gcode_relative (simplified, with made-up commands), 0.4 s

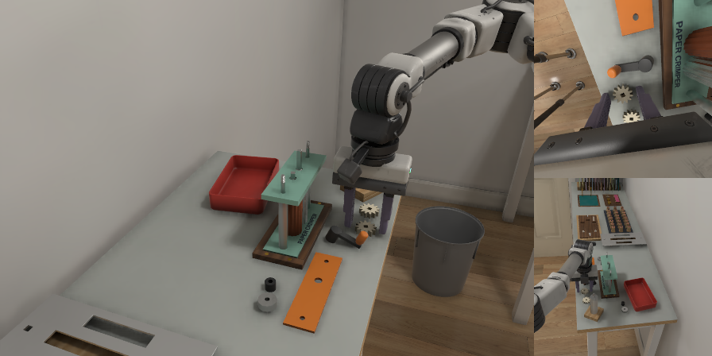R 630 123 20, 0 0 -100, 99 16 0, 46. Base. Camera 449 726 451, 46 -74 -49, -86 -51 -2

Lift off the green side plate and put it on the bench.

G91 G1 X7.7 Y3.7 Z78.6 A0.0 B0.0 C0.0 S68.6
